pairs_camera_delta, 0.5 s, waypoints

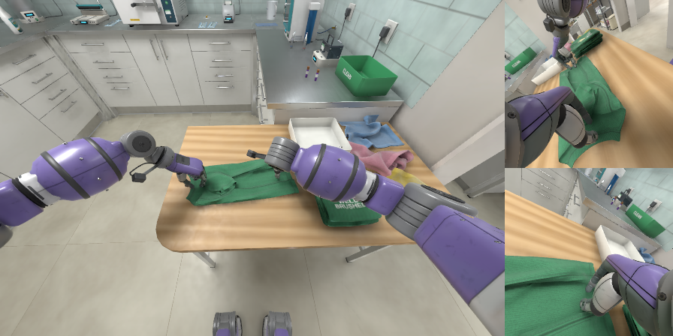R 99 16 616, -1 64 77, 43 -69 58, 6, tips 16 32 124, 15 62 126, 7 43 74, -10 40 66. L -195 59 587, -4 63 78, -98 14 -16, 7, tips 15 -31 124, 15 -62 125, 7 -44 74, -10 -40 66. Base. Head 0 52. Camera 1319, 0 -62 -78

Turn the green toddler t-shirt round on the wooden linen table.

R: position x=-1 y=+4 z=+6 thumb thumb_x=+0 thumb_y=+0 thumb_z=+0 index index_x=+0 index_y=+0 index_z=+0 middle middle_x=+0 middle_y=+0 middle_z=-1 ring ring_x=+0 ring_y=+0 ring_z=-1 | L: position x=+1 y=+4 z=+4 grip=-1 thumb thumb_x=+0 thumb_y=+0 thumb_z=+0 index index_x=+0 index_y=+0 index_z=+0 middle middle_x=+0 middle_y=+0 middle_z=+0 ring ring_x=+0 ring_y=+0 ring_z=+0 | base forward=+0 left=+0 turn_left=+0.0
